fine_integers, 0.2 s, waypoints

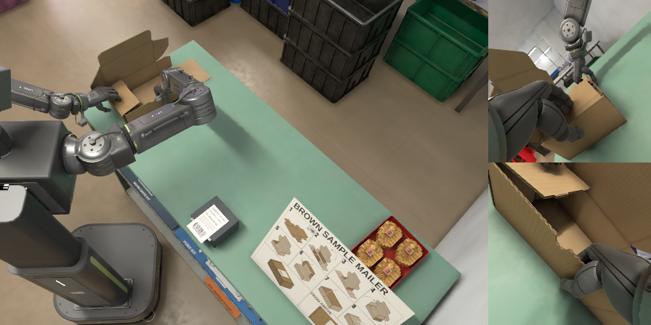R 511 -311 819, -12 -12 -99, 70 69 -17, 0, tips 13 32 103, 18 46 105, 3 44 105, -10 41 102, -24 42 92. L 452 -132 887, 27 -33 -90, -56 71 -43, 37, tips 12 -13 105, 18 -66 105, 4 -59 105, -11 -66 102, -23 -68 92. Base. Camera -458 -537 2084, 48 -5 -88, -4 -100 4
51141,-31077,81921,-11804,-28333,2386,35,1300,3167,10320,1791,4555,10460,327,4369,10508,-1027,4142,10230,-2371,4206,9205,45163,-13234,88692,-9670,27596,-6184,3717,1241,-1278,10484,1766,-6579,10519,393,-5930,10480,-1064,-6631,10209,-2286,-6773,9164,0,0,0

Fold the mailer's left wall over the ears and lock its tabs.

51050,-31230,81355,-11675,-27986,3363,0,1300,3569,10178,1691,4055,10260,327,3969,10308,-1013,3993,10198,-2347,4136,9203,45140,-13178,88540,-9688,27649,-6095,3737,1252,-1263,10484,1763,-6597,10520,379,-5986,10410,-1059,-6594,10213,-2289,-6789,9162,-17,2,-6
